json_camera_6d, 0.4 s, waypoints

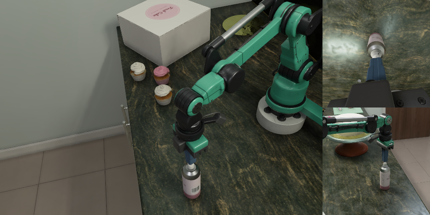R 67 114 596, 10 70 71, -51 -58 64, 0. Camera 673, -10 -70 -71
{"arm": {"position": [0.067, 0.114, 0.596], "rotation": [-0.852, 0.430, -0.299, -0.513, -0.576, 0.637], "gripper": 0.000}}

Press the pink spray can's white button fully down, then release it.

{"arm": {"position": [0.069, 0.128, 0.611], "rotation": [-0.852, 0.429, -0.300, -0.513, -0.574, 0.639], "gripper": 0.000}}
